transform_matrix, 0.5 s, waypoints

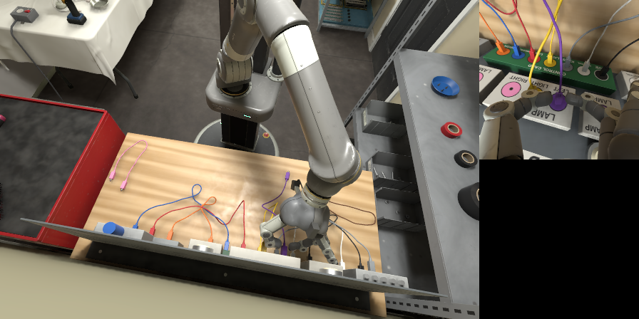R 643 324 1019, 52 -8 -85, -19 96 -21, 20, tips 0 -23 157, 30 125 157, 0 21 160, -30 125 157. Base. Camera 760 216 1666, -45 -11 -89, -30 95 3
matrix: -0.832 -0.187 0.522 0.643 -0.269 0.959 -0.085 0.324 -0.485 -0.211 -0.849 1.019; gripper: 0.020; thumb: 0.000 -0.023 0.157; index: 0.030 0.125 0.157; middle: 0.000 0.021 0.160; ring: -0.030 0.125 0.157
base: 0.000 0.000 0.000

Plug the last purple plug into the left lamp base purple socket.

matrix: -0.760 -0.137 0.635 0.562 -0.217 0.975 -0.049 0.324 -0.612 -0.175 -0.771 1.053; thumb: 0.000 -0.024 0.157; index: 0.030 0.125 0.156
